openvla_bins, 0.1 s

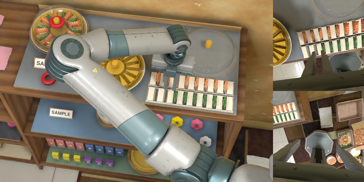R 439 48 1208, 1 51 86, 88 40 -25, 128. L 114 -18 1525, 0 51 86, 98 18 -10, 18. Base. Camera 2213, -1 -51 -86

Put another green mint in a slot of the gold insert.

128 128 128 128 128 128 255 130 132 134 128 128 128 37 128 128 128
